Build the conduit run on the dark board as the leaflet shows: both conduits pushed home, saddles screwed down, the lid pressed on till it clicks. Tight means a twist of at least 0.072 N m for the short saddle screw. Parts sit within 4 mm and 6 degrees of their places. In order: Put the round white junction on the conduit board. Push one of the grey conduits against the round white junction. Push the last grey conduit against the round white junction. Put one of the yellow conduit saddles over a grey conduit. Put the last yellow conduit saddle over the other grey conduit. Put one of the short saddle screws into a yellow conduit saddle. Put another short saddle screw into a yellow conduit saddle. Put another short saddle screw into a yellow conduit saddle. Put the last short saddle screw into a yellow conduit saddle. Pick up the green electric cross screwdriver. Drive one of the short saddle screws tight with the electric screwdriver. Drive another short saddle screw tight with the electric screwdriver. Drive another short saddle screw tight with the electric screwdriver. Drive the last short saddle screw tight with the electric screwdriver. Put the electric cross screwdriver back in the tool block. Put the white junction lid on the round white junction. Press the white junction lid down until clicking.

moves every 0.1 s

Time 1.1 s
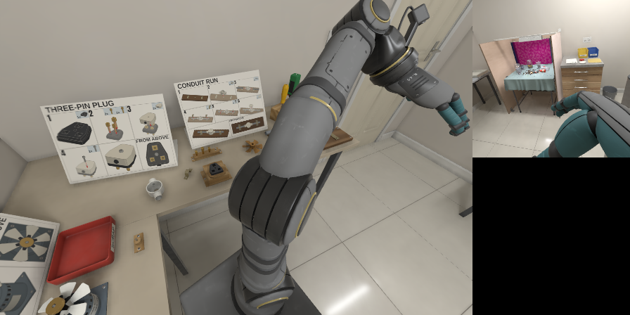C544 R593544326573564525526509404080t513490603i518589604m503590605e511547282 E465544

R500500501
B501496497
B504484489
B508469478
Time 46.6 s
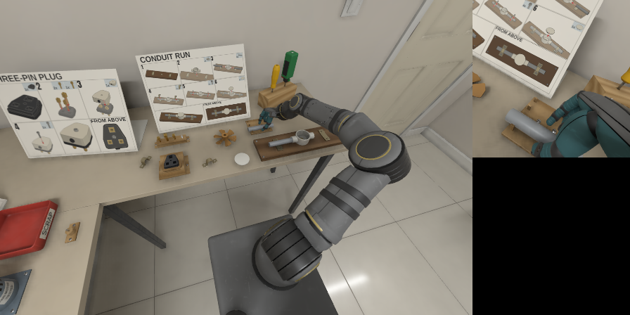C554 R529638394462592490476500597019t513518605i513561606m505537562e572574300 E484553

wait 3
R500500500
hold
Rt500505500i500494500
hold
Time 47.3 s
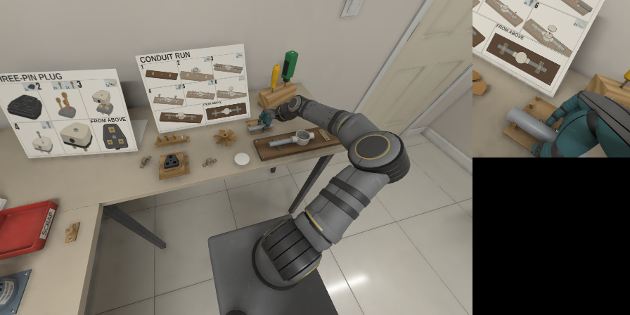C554 R529640393462592491476500597017t513518605i513560606m505537562e572575300 E484553

Rt500505500i500493500
Rt500505500i501493500
Rt500504500
Rt500504500i500498500
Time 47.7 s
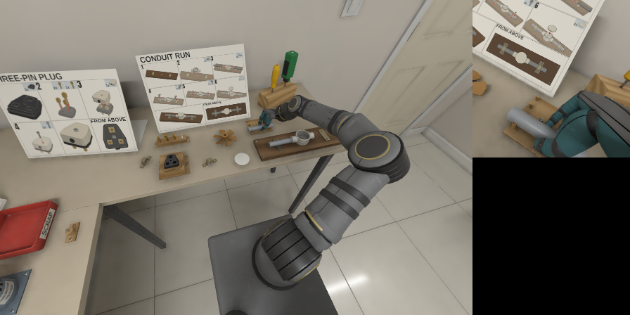C554 R529640393462592491476500597008t513524605i513553606m505537562e572575300 E484553

Rt500503499i501494498
Rt500508497i501489496m500500498
R500497500t501511496i502486495m500500497
R500492500t501512496i502486495
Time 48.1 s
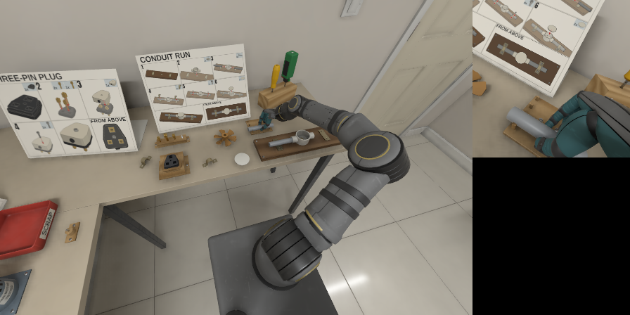C554 R529640393462592491476500597007t513525604i513552605m505537561e572574300 E484553

R500482500t501513496i502485495m500500497
R500471500
R500470500m500500497
R500478500
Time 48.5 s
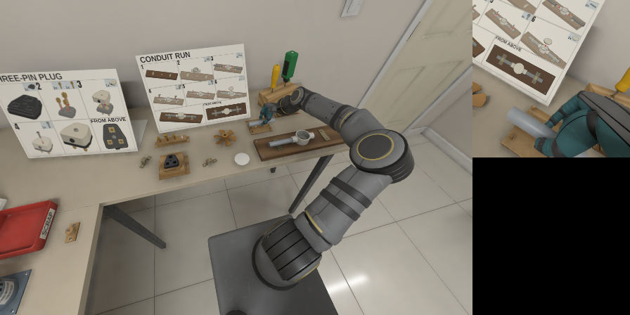C554 R529631393462592491476500597007t513525604i513551605m505537557e571572298 E484553

Rm500500497
hold
hold
Rm500500498
R503499500
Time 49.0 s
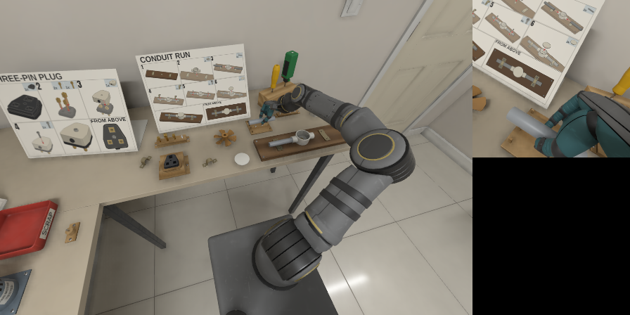C554 R529630393462592491476500597007t513524604i513551605m506537554e570571298 E484553

R520493497e504499492
R540487493
R556486489
R563490488
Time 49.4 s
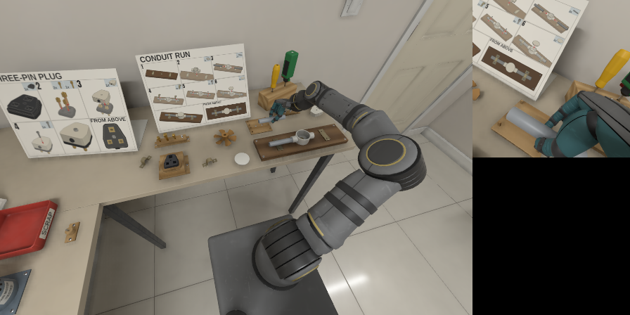C554 R539627392462592491476500597007t513525604i513551605m506537553e573571294 E484553

R565495488
R566498488
R566499488
R566500488
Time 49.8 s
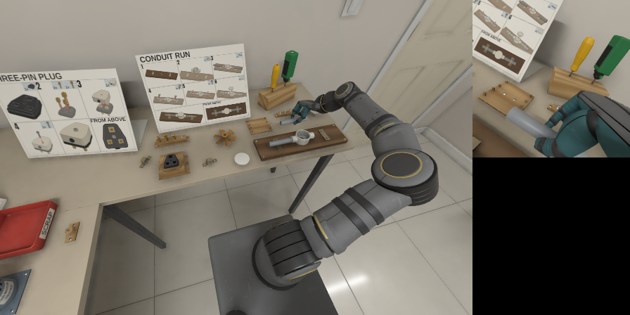C554 R563625387462592491476500597007t513525604i513551605m506537553e579575289 E484553

R565501488
R564502488
R560506489
R554510490
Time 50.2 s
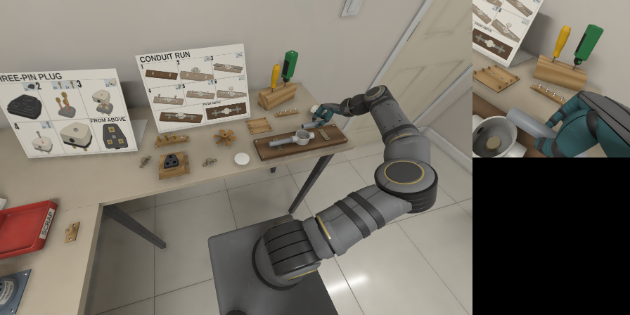C554 R581626383462592491476500597007t513525604i513551605m506537553e584582288 E484553

R546517491500500500500
R538522493
R525518495
hold
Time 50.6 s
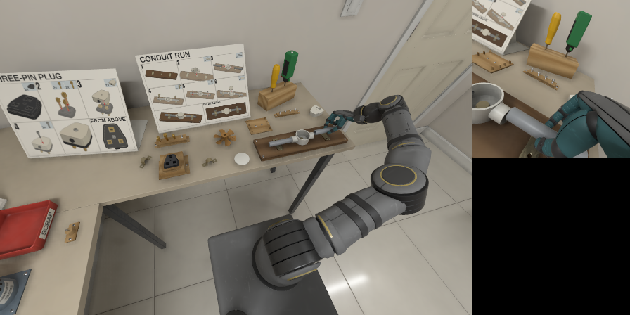C554 R595633380461592491476500597007t513525604i513551605m506537553e586589290 E484553

R503503500
hold
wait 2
R498503501
R496506501500500499500
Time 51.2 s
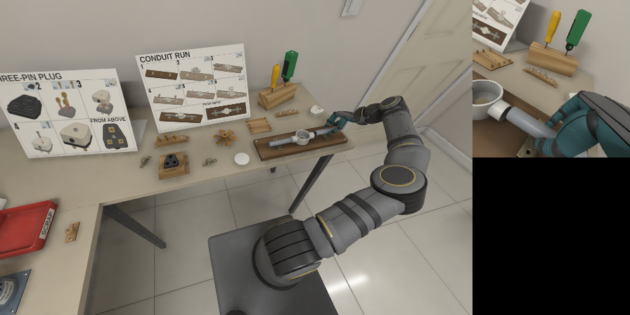C554 R596633380462592491476500597007t513525604i513551605m506537553e586589290 E484553

R495508501
R495507500
R495504499
R494502499
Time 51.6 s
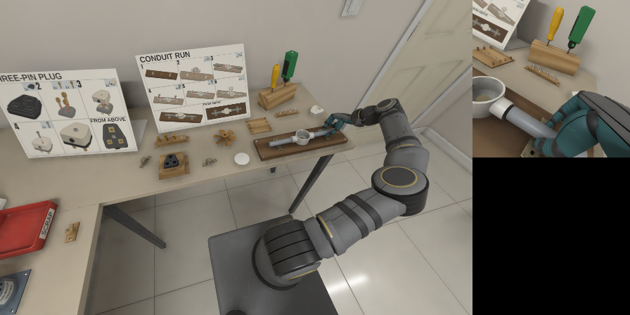C554 R594636380463592491476500597007t513525604i513551605m506537553e587589289 E484553

R492500498
R491500498
R491500498
R490500497
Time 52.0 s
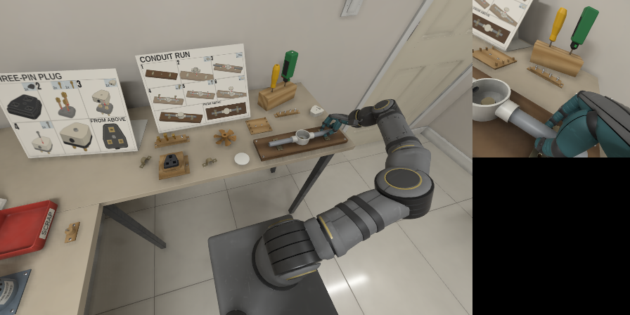C554 R592636379463592491476500597007t513525604i513551605m506537553e587588288 E484553

R490500497
R490500498
R493500498
hold
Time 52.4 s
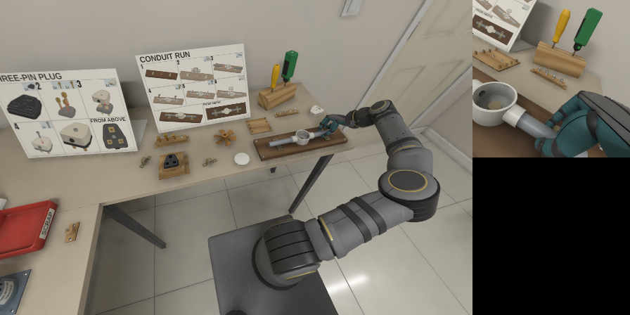C554 R589636379463592491476500597007t513525604i513551605m506537553e587586286 E484553

R498500500
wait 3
Rt501507498i501493498
Rt501500500i500499500
Rt500499500i500501500
Rt500499500i500502500
Rt500498500i500502500
Rt500498500i500503500
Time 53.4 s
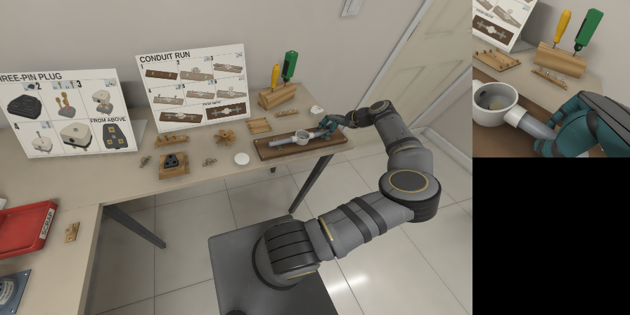C554 R588636378463592491476500597011t513522604i513554606m506537553e587586285 E484553

Rt500493500i500508500m500500502
Rt500495500i500507500m500499506
Rt500497500m500499506
Rm500500505
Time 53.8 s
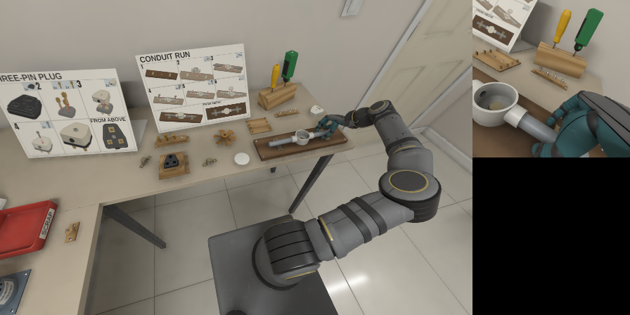C554 R589636378463592491476500597018t512517604i513561606m506536557e587586285 E484553

Rm500500504
hold
R501496501
R504490501
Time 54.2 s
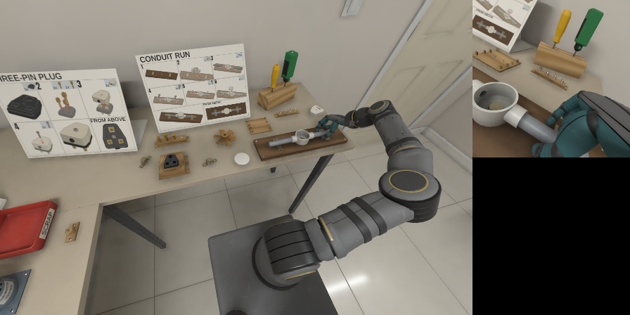C554 R589636378463592491476500597019t512517604i513561606m506536562e587586285 E484553

R508479503
R513468504
R512468504
R508477502
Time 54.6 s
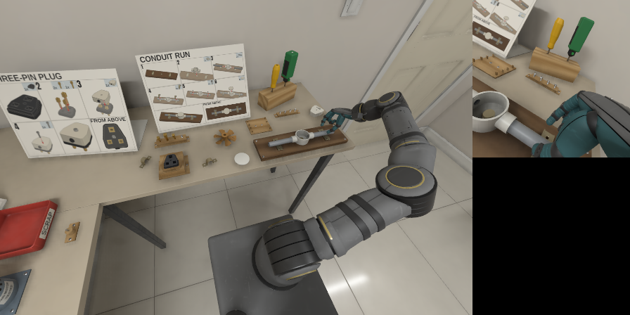C554 R592627379463592491476500597019t512517604i513562606m506536562e586585288 E484553

hold
hold
hold
hold
R481500495503494499500t500498500i500502499e500491489
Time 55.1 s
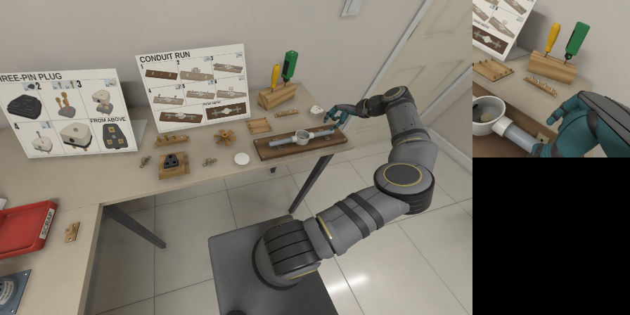C554 R593625379463592491476500597019t512517604i513562606m506536562e585585289 E484553

R463500489507486497500e501486479
R448500484509481496500t500498500i500502500
R445500482510478496500
R445500482510478496500
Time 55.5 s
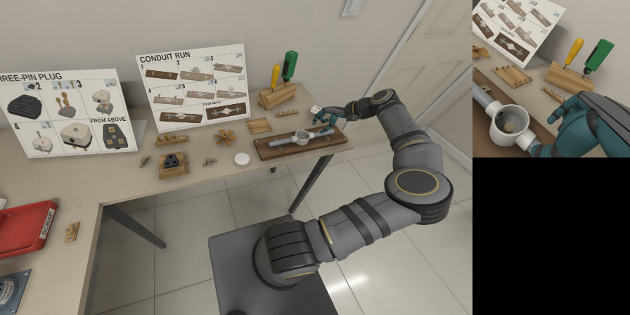C554 R582625376467594492462494592022t512515604i513564605m506536562e585580282 E484553

R447499483511478496500
R448499483511478496500
R449500483510478496500
R449500483510478496500
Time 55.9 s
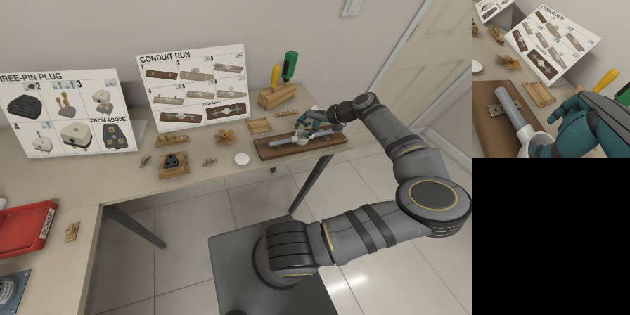C554 R563625370474597497437486577022t512515604i513564605m506536562e586579276 E484553

R450500484510478496500
R451500484510478496500
R451500484510477496500
R452500484510477496500
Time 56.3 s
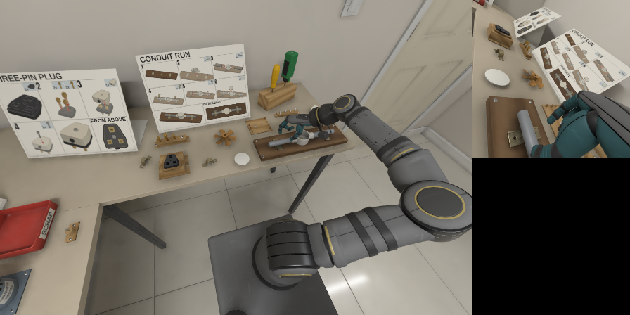C554 R546625365480598503420482557022t512515604i513564605m506536562e586579274 E484553

R452500484510478496500
R452500484510478496500
R452500484510478496500
R452500484510478496500
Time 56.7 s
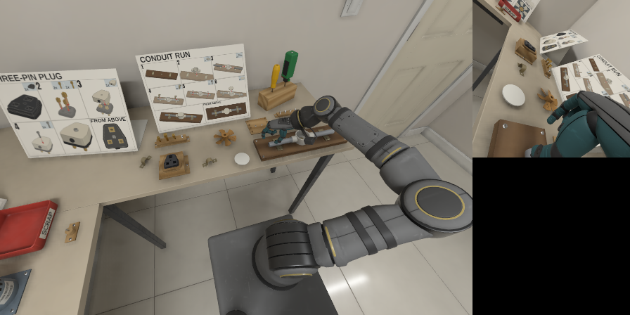C554 R530625360483598509407481532022t512515604i513564605m506536562e586579276 E484553

R452500484511478496500
R451501484511478496500
R450501484510478496500
R449500484510478496500
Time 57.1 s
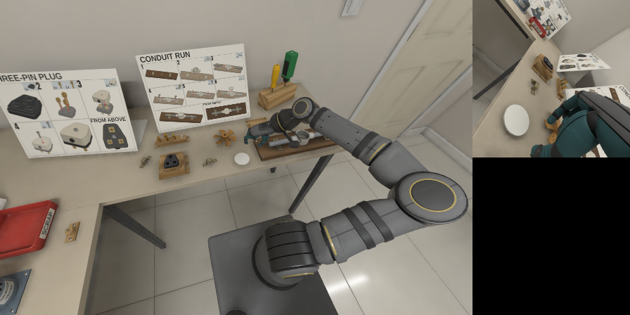C554 R516625356485597516402483509022t512515604i513564605m506536562e585579280 E484553

R449500483510478496500
R448500482510478496500
R447501482510478496500
R447503482510478496500
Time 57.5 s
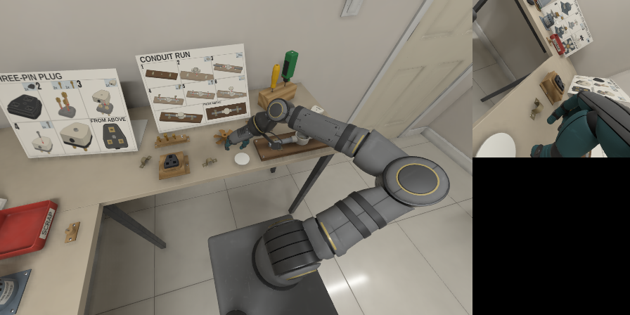C554 R497625350485596525403490479022t512515604i513564605m506536562e581577288 E484553

R447507482510478496500
R451514484510480497500
R458519486509483497500
R472515491506489498500
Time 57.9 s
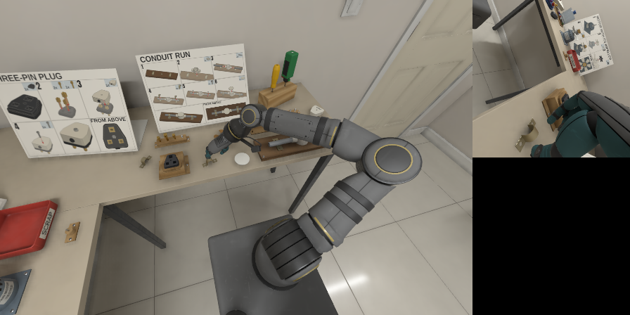C554 R482628345483594531409497458022t512515604i513564605m506536562e574575298 E484553

R486509495503494499500
hold
hold
hold
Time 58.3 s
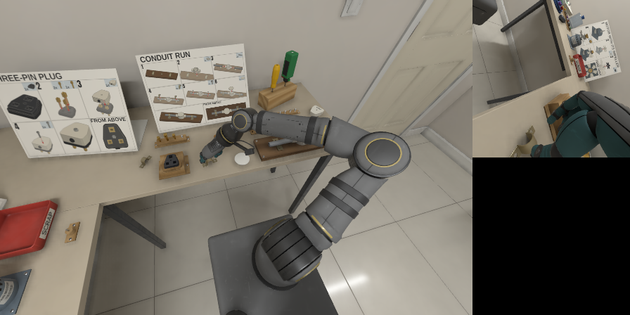C554 R477631343482593533413500452022t512515604i513564605m506536562e572575301 E484553

R499507504500503500500
R497514508500505500500
R496518510500506500500
R496518510
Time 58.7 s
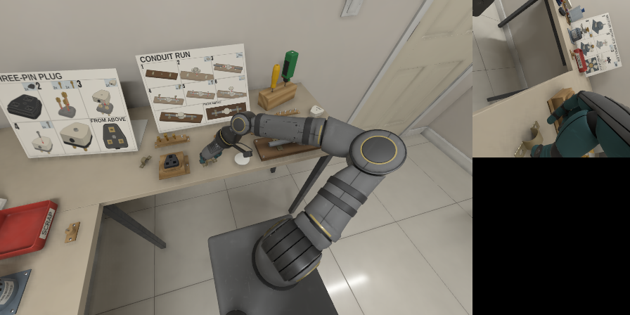C554 R476636346483593534410500456022t512515604i513564605m506536562e571575302 E484553

R497517508
R498516507500501500500
R498512505
hold
